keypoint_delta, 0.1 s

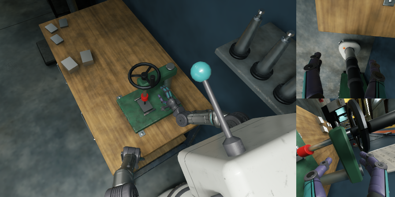R 68 835 516, -58 1 81, 22 -96 17, 50, tips 0 -31 96, 8 30 97, -8 30 97. L -58 977 210, 0 100 0, 86 0 52, 83, tips 0 50 96, 8 -49 97, -8 -49 97. Camera 1110, 1 87 50, 100 -1 0

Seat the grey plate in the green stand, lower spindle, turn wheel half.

R510466521510505508488491490t500499500i500500500m500500500 L500500500
